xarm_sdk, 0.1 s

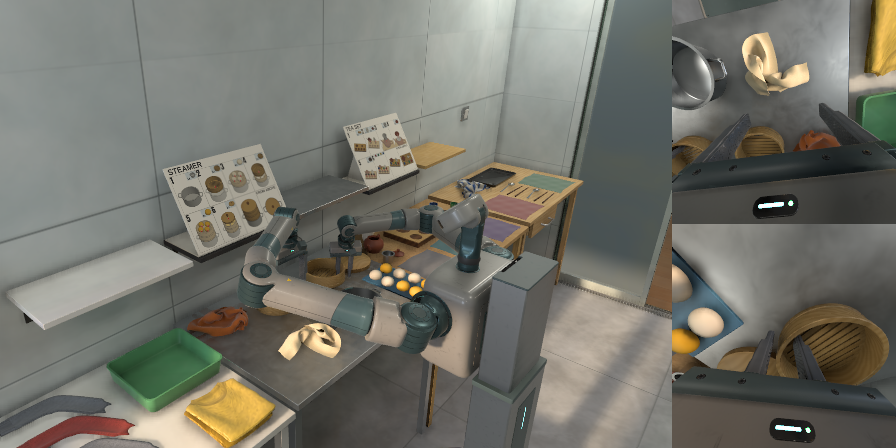R 726 -229 34, 20 -16 -97, 63 77 0, 36. L 595 209 206, 0 0 -100, 0 100 0, 128. Base. Camera -549 1257 1126, 61 -68 -40, -74 -67 1
right.set_servo_cartesian([725.9, -229.0, 34.3, -180.0, 14.9, 140.6])
right.set_gripper_position(242)
left.set_servo_cartesian([595.5, 209.2, 205.5, 180.0, -0.1, -179.9])
left.set_gripper_position(850)
base.move(0.0, 0.0, 0.0)

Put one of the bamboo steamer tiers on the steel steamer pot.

right.set_servo_cartesian([731.6, -231.0, 34.2, -179.9, 14.8, 134.6])
left.set_servo_cartesian([595.4, 209.1, 205.6, 180.0, -0.1, -179.9])
base.move(0.0, -0.1, 0.0)
